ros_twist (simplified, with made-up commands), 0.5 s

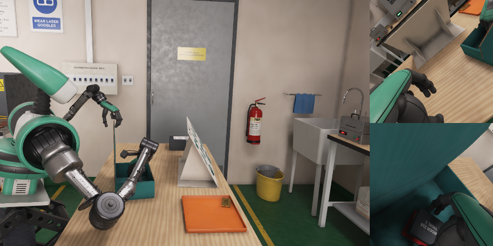R 423 -140 37, 0 -1 -100, 2 100 -1, 67, tips 16 6 124, 24 88 125, 6 88 125, -10 42 60, -22 41 54. L 459 247 224, -1 -1 -100, -79 62 0, 40, tips 16 -19 124, 23 -74 125, 6 -74 125, -10 -41 66, -22 -39 59. Base. Camera -70 -1192 546, 57 80 -20, 82 -58 3

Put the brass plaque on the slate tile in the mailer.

right_twist: {linear: {x: 0.005, y: -0.018, z: 0.138}, angular: {x: 0.00, y: 0.00, z: -0.09}}
right_gripper: {position: 0.068}
right_thumb: {thumb_x: -0.002, thumb_y: 0.000, thumb_z: 0.000}
right_index: {index_x: 0.000, index_y: 0.000, index_z: 0.000}
right_middle: {middle_x: 0.000, middle_y: 0.000, middle_z: 0.000}
right_ring: {ring_x: 0.000, ring_y: 0.000, ring_z: 0.002}
right_little: {little_x: 0.000, little_y: -0.002, little_z: 0.006}
left_twist: {linear: {x: 0.000, y: 0.000, z: 0.000}, angular: {x: 0.00, y: 0.00, z: 0.00}}
left_gripper: {position: 0.040}
left_thumb: {thumb_x: 0.000, thumb_y: 0.000, thumb_z: 0.000}
left_index: {index_x: 0.000, index_y: 0.000, index_z: 0.000}
left_middle: {middle_x: 0.000, middle_y: 0.000, middle_z: 0.000}
left_ring: {ring_x: 0.000, ring_y: 0.000, ring_z: 0.000}
left_little: {little_x: 0.000, little_y: 0.000, little_z: 0.000}
cmd_vel: {linear: {x: 0.000, y: 0.000}, angular: {z: 0.000}}
